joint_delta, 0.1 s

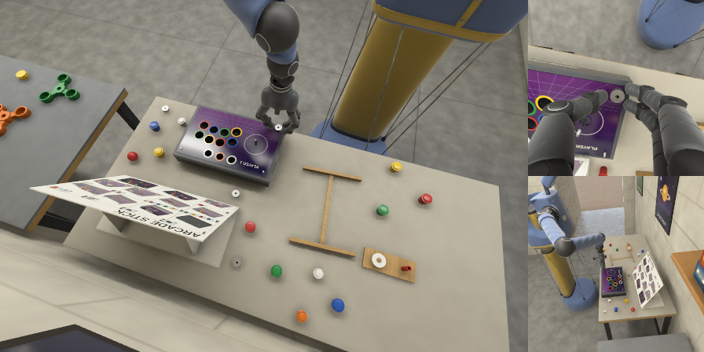R joints 94 60 -119 130 -69 -15 54, 515 -337 86, 0 0 -100, -22 98 0, 27, tips 0 -25 176, 15 24 178, -15 24 178. Torso joints 816. Base. Camera 971 -183 765, -36 -17 -92, -40 92 -1

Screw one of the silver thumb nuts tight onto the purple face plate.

R506497491499505500254501t500500500i500500500m500500500 B500500500
